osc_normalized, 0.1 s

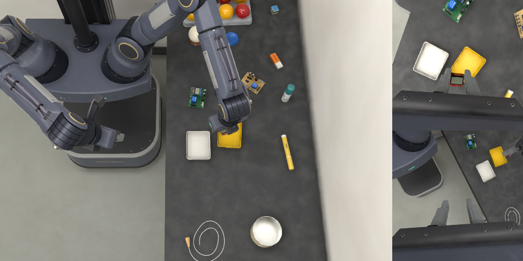R 416 154 1036, -29 31 -91, 39 90 19, 36. L 334 475 890, -14 -5 -99, -39 92 1, 27. Camera 833 345 2182, -35 3 -94, 1 100 3

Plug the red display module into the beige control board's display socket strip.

[-0.031, 0.132, -0.048, 0.099, 0.116, -0.127, 0.34, 0.002, -0.010, 0.027, 0.003, 0.023, -0.271, 0.79]
